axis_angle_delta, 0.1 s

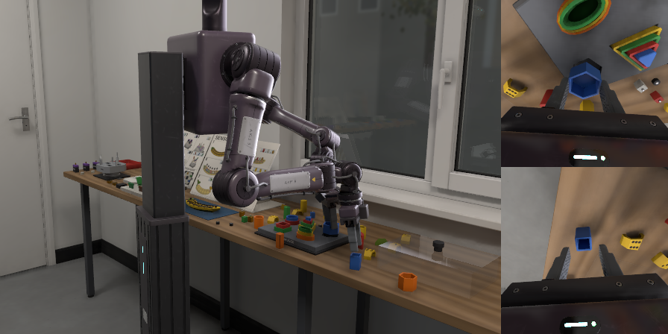R 378 -266 73, 12 -12 -99, 75 66 1, 45. L 443 -52 67, 17 -5 -98, 25 97 0, 47. Base. Camera -483 -1344 556, 43 88 -19, 90 -44 1

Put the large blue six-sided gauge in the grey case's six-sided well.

right position: 0.1 -0.1 -0.2; rotation: -0.33 -0.15 -0.93 1.1
left position: 0.0 0.0 -0.2; rotation: 0.62 0.19 0.76 0.3; gripper: 3.7
base: 0.0 0.0 0.0
